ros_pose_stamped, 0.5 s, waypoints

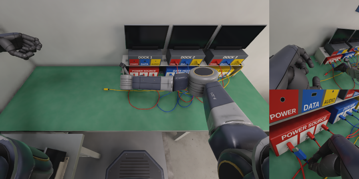R 576 -13 833, 37 21 -91, 49 -87 0, 0, tips 14 42 125, 17 51 126, 6 44 68, -10 40 60, -21 40 55. L 479 386 1139, -16 -82 -56, -98 19 0, 12, tips 18 -28 107, 17 -66 108, 6 -43 74, -10 -40 66, -21 -39 59. Base. Head 0 54. Camera 107 2 1407, 59 0 -81, 0 -100 0
right_pose: {position: {x: 0.5760, y: -0.0126, z: 0.8325}, orientation: {x: -0.945, y: -0.247, z: -0.209, w: 0.057}}
right_gripper: {position: 0.0000}
right_thumb: {thumb_x: 0.0137, thumb_y: 0.0421, thumb_z: 0.1247}
right_index: {index_x: 0.0166, index_y: 0.0513, index_z: 0.1256}
right_middle: {middle_x: 0.0063, middle_y: 0.0438, middle_z: 0.0680}
right_ring: {ring_x: -0.0101, ring_y: 0.0404, ring_z: 0.0605}
right_little: {little_x: -0.0208, little_y: 0.0401, little_z: 0.0546}
left_pose: {position: {x: 0.4790, y: 0.3859, z: 1.1394}, orientation: {x: 0.563, y: -0.679, z: 0.298, w: 0.364}}
left_gripper: {position: 0.0117}
left_thumb: {thumb_x: 0.0177, thumb_y: -0.0279, thumb_z: 0.1068}
left_index: {index_x: 0.0174, index_y: -0.0658, index_z: 0.1078}
left_middle: {middle_x: 0.0063, middle_y: -0.0435, middle_z: 0.0740}
left_ring: {ring_x: -0.0102, ring_y: -0.0397, ring_z: 0.0658}
left_little: {little_x: -0.0215, little_y: -0.0391, little_z: 0.0594}
base: {forward: 0.0000, left: 0.0000, turn_left: 0.000}
head: {pan: 0.002, tilt: 0.942}

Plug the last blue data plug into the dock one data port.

right_pose: {position: {x: 0.5761, y: -0.0123, z: 0.8319}, orientation: {x: -0.945, y: -0.244, z: -0.210, w: 0.053}}
right_thumb: {thumb_x: 0.0161, thumb_y: 0.0551, thumb_z: 0.1204}
right_index: {index_x: 0.0185, index_y: 0.0383, index_z: 0.1211}
right_middle: {middle_x: 0.0063, middle_y: 0.0443, middle_z: 0.0632}
right_ring: {ring_x: -0.0099, ring_y: 0.0417, ring_z: 0.0568}
right_little: {little_x: -0.0211, little_y: 0.0408, little_z: 0.0516}
left_pose: {position: {x: 0.4789, y: 0.3853, z: 1.1397}, orientation: {x: 0.563, y: -0.680, z: 0.298, w: 0.364}}
left_gripper: {position: 0.0124}
left_thumb: {thumb_x: 0.0177, thumb_y: -0.0280, thumb_z: 0.1073}
left_index: {index_x: 0.0179, index_y: -0.0661, index_z: 0.1078}
left_middle: {middle_x: 0.0063, middle_y: -0.0436, middle_z: 0.0743}
left_ring: {ring_x: -0.0104, ring_y: -0.0398, ring_z: 0.0660}
left_little: {little_x: -0.0210, little_y: -0.0396, little_z: 0.0585}
base: {forward: 0.0004, left: 0.0000, turn_left: 0.001}
head: {pan: -0.001, tilt: 0.940}
